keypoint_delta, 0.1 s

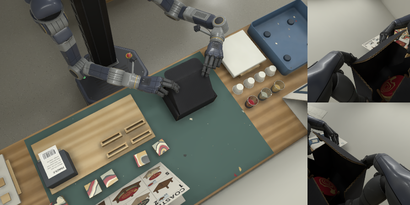R 103 1080 469, 74 64 -19, 63 -77 -15, 77, tips 15 1 124, 24 94 125, 6 92 125, -10 40 66, -22 39 60. L 265 1078 564, -21 64 -74, 17 77 62, 77, tips 15 -2 124, 24 -94 125, 6 -92 125, -10 -40 66, -21 -39 59. Base. Camera 1211, 3 93 36, 100 -3 0

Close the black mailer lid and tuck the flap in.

R500495503501498500496506501t500500500i500498500m500500500r500500500l500500500 L498500500500496498502504504t501500500i500504500m500499500r500500500l500500500 B500500500
